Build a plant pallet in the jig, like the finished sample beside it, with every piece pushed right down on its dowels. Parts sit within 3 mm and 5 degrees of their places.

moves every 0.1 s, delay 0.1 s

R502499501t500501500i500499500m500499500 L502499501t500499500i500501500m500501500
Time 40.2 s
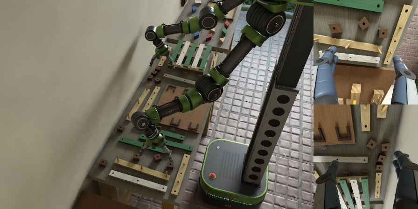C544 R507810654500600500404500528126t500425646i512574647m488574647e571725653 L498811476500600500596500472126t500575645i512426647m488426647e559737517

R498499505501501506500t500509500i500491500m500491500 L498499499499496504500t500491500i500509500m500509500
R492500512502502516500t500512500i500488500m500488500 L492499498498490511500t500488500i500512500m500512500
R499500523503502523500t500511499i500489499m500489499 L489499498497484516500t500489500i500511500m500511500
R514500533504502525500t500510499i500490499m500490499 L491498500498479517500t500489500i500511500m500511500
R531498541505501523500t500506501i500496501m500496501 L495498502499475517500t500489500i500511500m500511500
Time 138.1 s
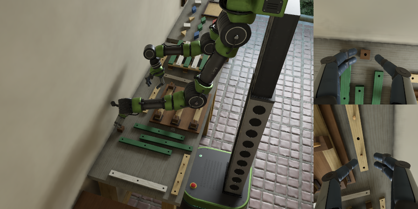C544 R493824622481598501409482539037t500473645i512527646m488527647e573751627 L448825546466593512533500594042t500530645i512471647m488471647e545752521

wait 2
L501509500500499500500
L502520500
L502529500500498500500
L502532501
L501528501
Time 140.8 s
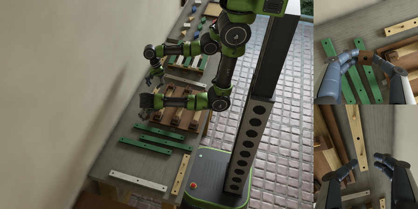C544 R493824622481598501409482539037t500473645i512527646m488527647e573751627 L487818551474593525571501571026t500521643i512479646m488478646e573757521

L588500516500526500500
L586500520500528500500
L584499525500530500500
L581500533500533500500
L577500540500537500500
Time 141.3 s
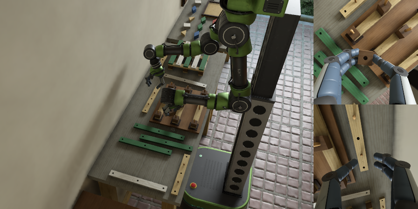C544 R494824622481598501409482539037t500473645i512527646m488527647e573751627 L522818560484593532592502540026t500521643i512479646m488478646e597754516

L574500546500540500500
L572500548500541500500
L571500544501538500500
L567500537501533500500
L554500526501524500500
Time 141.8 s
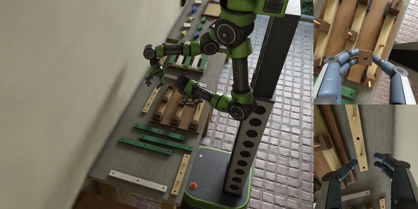C544 R493824622481598501409483539037t500473645i512527646m488527647e573751627 L552818578501594535599504487026t500521643i512479646m488478646e596752502

L534502515
hold
hold
L501501501501501499500
hold
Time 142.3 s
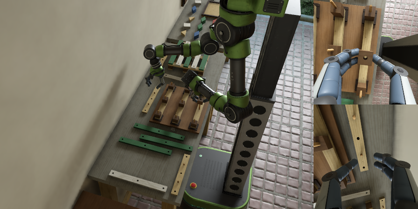C544 R493824622481598501409482539037t500473645i512527646m488527647e573751627 L563819583507593535596504471026t500521643i512479646m488478646e590753498

hold
Lt500472487m500526489
hold
L501501502501499500500
L501503503503498499500
L501505503
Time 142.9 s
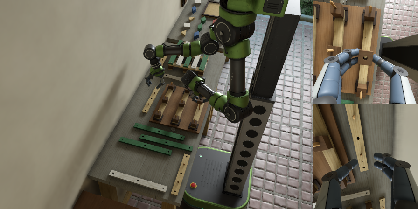C544 R493824622481598501409482539037t500473645i512527646m488527647e573751627 L563819583508593536596503471026t500521643i512479646m488478646e591753498

L501506502
L501507501
L501507500501500500500
L501507500
L501506500
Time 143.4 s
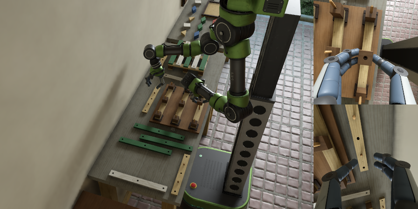C544 R493824622481598501409482539037t500473645i512527646m488527647e573751627 L563822584508592539596503472026t500521643i512479646m488478645e591753499

L501500500
hold
hold
L501500500
hold
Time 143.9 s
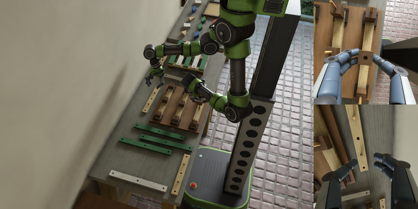C544 R493825622481598501409482539037t500473645i512527646m488527647e573751627 L563822584508592539596503472025t500521643i512479646m488478645e591753499

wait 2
L501498499
L501496499
L501496499500499500500
L501497498500498500500
L501501498
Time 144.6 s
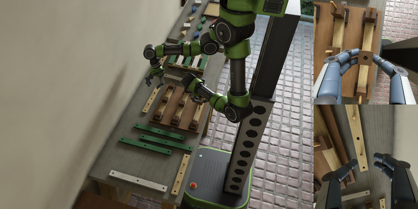C544 R493824622481598501409482539037t500473645i512527646m488527647e573751627 L563821584508592539596503473025t500521643i512479646m488478645e591753498

L501504499
L501506500
L501507500
L501506500
hold
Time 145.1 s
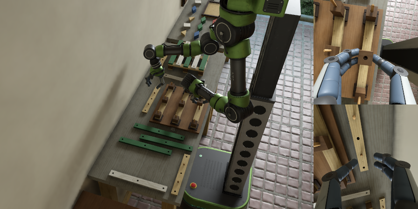C544 R493824622481598501409482539037t500473645i512527646m488527647e573751627 L563822583508592539596503474025t500521643i512479646m488478645e591752498

L501502500
hold
hold
hold
L501506500
R501501500500500499500t500497500i500502500m500502500 L501512500
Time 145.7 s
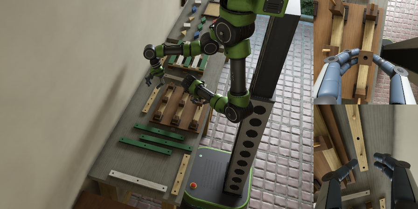C544 R493824622481598501409482539037t500473645i512527646m488527647e573751627 L563823583507592539596503474025t500521643i512479646m488478645e591752498

R501510499500498493500 L501519500
R501520498500496487500t500498500 L501521500
R501531498500496484500 L500522500
R501538498500496486500 L500520500t500479492i500521493m500520493
R502536499500498491500 Lt500493498i500507498m500507498
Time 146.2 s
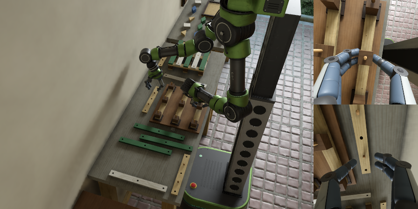C544 R494832621494600500407494535041t500470645i512529647m488529647e564747627 L563831583508592539596503474026t500521643i512479646m488478645e590753500

R503530499t500504500i500496500m500496500 L502505500t500501500i500499500m500499500
R503519500t500512500i500488500m500488500 Lt500502500i500498500m500498500
R503510500t500508498i500494499m500494499 L502498499t500502500i500497500m500497500
Rt500502500i500498500m500498500 Lt500502500i500497500m500497500
Rt500508497i500494498m500494498 L501499500
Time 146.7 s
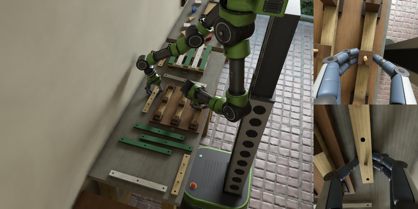C544 R494841621500600500406500534029t500476645i512523646m488523646e551739627 L563833583507592539596503474032t500524644i512476646m488475646e590753500

Rt500520493i500483495m500483495
Rt500531485i500474490m500474490 Lt500502500i500498500m500499500
Rt500532484i500473489m500473489 Lt500503501i500498500m500499501
Lt500503501i500498500m500498501
R504494499499503499500 L500491499t500503501i500498500
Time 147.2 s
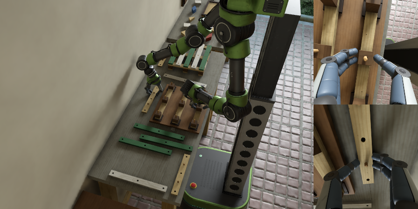C544 R494841621499600500406499534025t500479644i512521646m488521646e551739627 L563833583508592539596503474038t500527645i512473646m488473646e590753500

R504480499499509499500 L498477498499500500500
R504464498499516500500t500530485 L493464497499500501500m500499500
R504449494500526504500 L474463490498499502500
R509443488500534507500 L453468483498498504500
R526445480500539505500 L433479479499495508500
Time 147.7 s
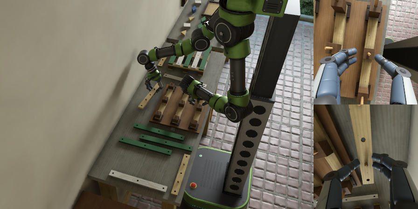C544 R494830620498600500414498552025t500479644i512521646m488521646e560745628 L558823581506592538597504474041t500530645i512471646m488471647e592753499

R546453473499540501500 L423487479500493512500
R564467467498540498500 L420494475500493515500
R573479462499540497500 L421497469500494517500
R576489459499542497500 L426499459498496517500
R576495456500544498500 L431499451495497517500
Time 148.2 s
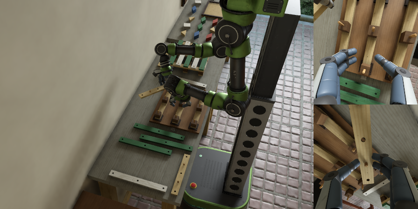C544 R514815609497600502454497589025t500479644i512521646m488521646e590756626 L527818571488592538596520482042t500530645i512471646m488471647e592755510

R575500456500546500500 L438499443492500516500
R573504456500546501500 L444499436490501514500
R564511462499543501500 L453500429488503512500
R553517469499537501500 L461500424486504510500
R534517480499525500500 L471500420484506507500
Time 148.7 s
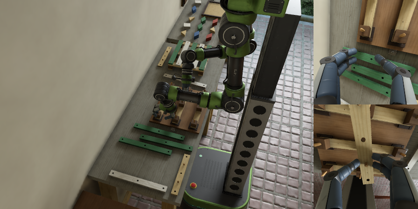C544 R542817592499600504515496599025t500479644i512521646m488521646e625755633 L504818547471591529591536478042t500530645i512471646m488471647e589756518

R518512490 L481500417484506504500
R506506496499505500500 L492501415484506500500
L502501414484505497500
L514500415485504494500
L524500417486503492500
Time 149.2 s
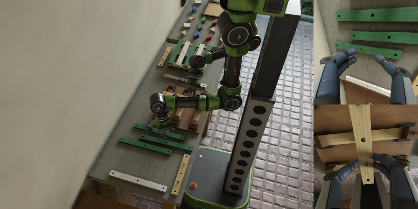C544 R549821588500600504531497595025t500479644i512521646m488521646e631752639 L498818513470594513587533464042t500530645i512471646m488471647e585756522

L534500421488501489500
L543502426490499487500
L552504433493497485500
L559507441496495484500
L559513454499493485500
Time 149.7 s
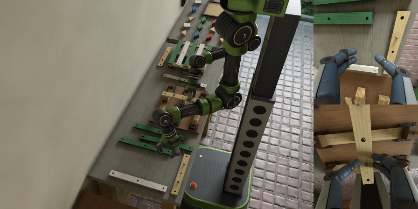C544 R549821588500600503531497595025t500479644i512521646m488521646e631752639 L513819483485599500591514461042t500530645i512471646m488471647e584756525

L554518468500492487500
L538516483500494491500
L521510493500497494500
hold
hold
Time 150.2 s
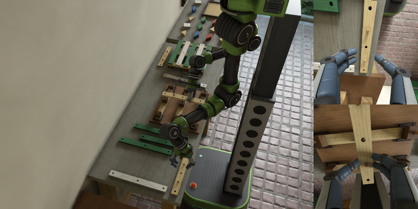C544 R549821588500600503531497595025t500479644i512521646m488521646e631752639 L530824472499600500595501468042t500530645i512471646m488471647e584756527

L501500500
L501500500
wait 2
R500502501501501500500
R500504501501502500500
R500506501
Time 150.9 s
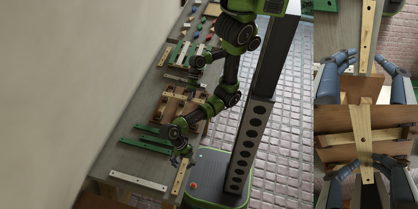C544 R549821588500600504531496595025t500479644i512521646m488521646e631752639 L530824472500600500595500468042t500530645i512471646m488471647e583756527

R500507501
R501508501
R501508501
R501507500
R500507500
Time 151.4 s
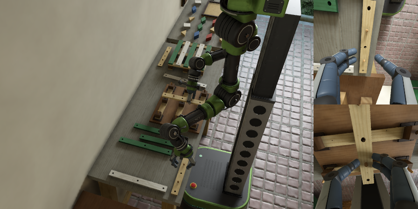C544 R549824588500600504533496594025t500479644i512521646m488521646e631753639 L530824472500600500595500468042t500530645i512471646m488471647e583756527

R501507500
R501508500
R501507500
R500507500
R500507500
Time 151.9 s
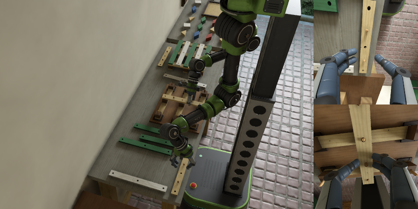C544 R549827588500600504533496594025t500479644i512521646m488521646e630753639 L530824472500600500595500468042t500530645i512471646m488471647e583756527

R500507501
R501506501
hold
R501502500t500529487m500473489
hold
hold
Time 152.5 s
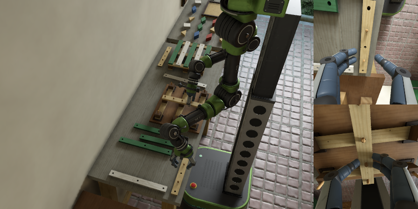C544 R548829588500600504533496594025t500479644i512521646m488522646e630753638 L530824472500600500595500468042t500530645i512471646m488471647e583756527

R501501500t500520493i500482494m500482494 L500513501
R501499500t500505499i500495499m500495499 L499526501
Rt500499500i500501500m500501500 L499538502
R501499500t500498500i500502500m500502500 L499540501
Rt500497500i500503500m500503500 L500536500
Ri500503500m500503500 L500528500t500496500i500504500m500504500
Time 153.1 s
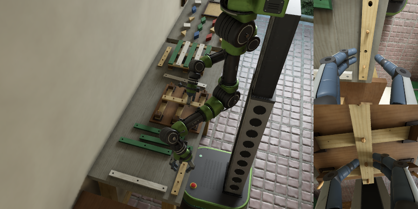C544 R548829588500600504533496594030t500477644i512524646m488524646e630753638 L530834473500600500595500468042t500530645i512471646m488471647e582756526

Rt500498500 L501518500t500488500i500512500m500512500
Rt500498500i500502500m500502500 Lt500497500i500501500m500502500
Rt500497501i500502500m500502500 L501504501t500491497i500507498m500508498
R500499500t500497501i500502500 Lt500480492i500515495m500516495
Lt500469485i500525490m500526490
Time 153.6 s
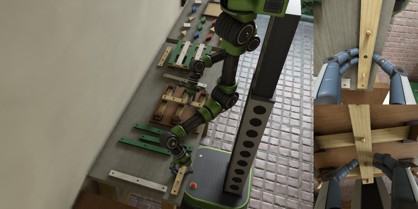C544 R549829588500600504533496594037t500473645i512527646m488527646e630753639 L530841472500600500595500468030t500523645i512477646m488476646e580757525

Lt500470485i500525490m500526490
Rt500499500 Li500526490m500526490
hold
R500492503500503500500t500502500i500498500m500499500 L501493499500503500500
R498477509500507500500t500506499i500496499m500496499 L499476498500508500500
R493469524499515500500t500502500i500498500m500499500 L491457503500517500500
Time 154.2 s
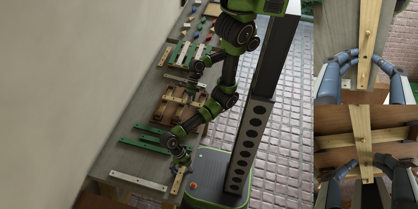C544 R548828588500600504533496594040t500471645i512528646m488528646e630753638 L530841473499600500595501468026t500520643i512478645m488478645e580757525

R486471545499525500500t500499500i500501500 L480443514500525500500
R481481564499533500500i500501501 L470445531500531500500
R477490575499537500500 L464455548500533500500
R476495579500539501500 L464470563501533500500
R475499580500539501500 L466483572501533501500
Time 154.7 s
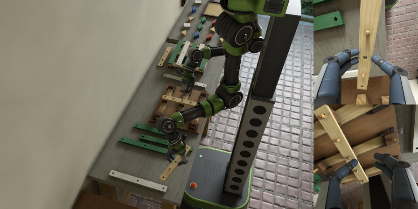C544 R543819606502600502562497578037t500472645i512527647m488527646e637751632 L521822480499600500579501439026t500520643i512478645m488478646e586756526

R475500579501540501500 L472492577501533501500
R475501580501540501500 L480497580501533501500
R475500580501540501500 L489500583502533500500
R476500580500540501500 L498500584502533500500
R476500580501540501500 L506500584502534500500
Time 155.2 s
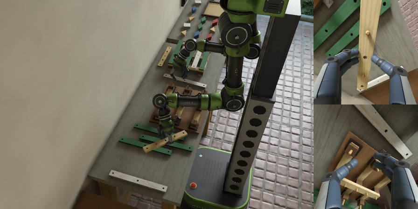C544 R532818637502600500594498534037t500472645i512527647m488527646e630753620 L510818510499600500544501410026t500520643i512478646m488478646e589756520

R475500580501540501500 L514500583502534500500
R475500580501537501500 L523501581502534500500
R475500580501533501500 L531502578503534500500
R475500580501525501500 L536503571503532500500
R475500580501516500500 L538505561502529500500
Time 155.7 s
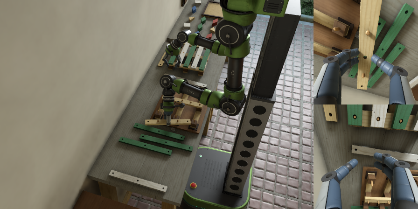C544 R522818669501600499598499482037t500472645i512527647m488527646e613756622 L515818543500600502498501400026t500520643i512478646m488478646e587756512

R475501580 L532506545502523500500
R475503579 L521507526
R478508573
R481515562
R487516544
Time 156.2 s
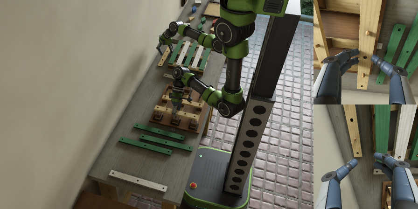C544 R511820701501600499595499468037t500472645i512527647m488527646e592755639 L526820560500600503470503405026t500520643i512478646m488478646e585755508

R493511525 L501500499t500472487
hold
R500500501501500501500
hold
R501500498
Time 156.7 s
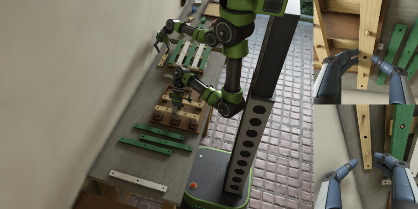C544 R508824713500600499595499469037t500472645i512527647m488527646e585752648 L526821561501600504469504405026t500520644i512478645m488478646e585755508

hold
hold
L500500499
hold
R501499498
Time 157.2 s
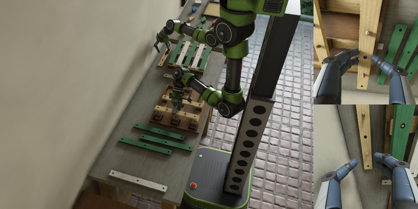C544 R508825713500600500595500469037t500472645i512527647m488527646e585752647 L526821561501600504469504405026t500520644i512478645m488478646e585755508

hold
hold
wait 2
L501501499
L502503498500501499500
L502505498
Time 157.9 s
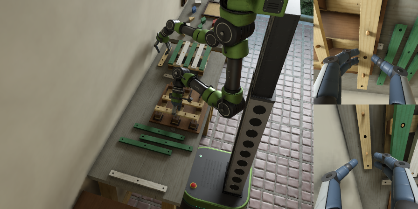C544 R508825712500600500595500469037t500472645i512527647m488527646e585752647 L526821560501600504469504405026t500520644i512478645m488478646e585755508

L502507498
L501507498
L501507499
L501507499
L501507499
